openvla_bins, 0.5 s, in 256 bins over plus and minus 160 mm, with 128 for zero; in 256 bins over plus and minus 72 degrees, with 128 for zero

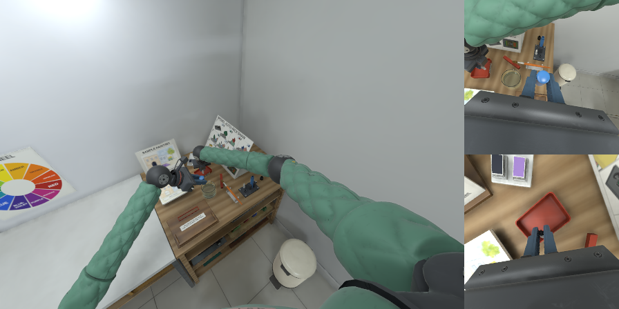R -203 99 1159, -9 52 85, 94 -23 25, 10. L -138 119 792, 66 17 73, 54 58 -62, 21. Base. Camera 929, 0 -73 -68

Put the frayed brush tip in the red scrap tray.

129 131 132 128 128 128 17 128 128 128 128 128 128 28 128 128 128
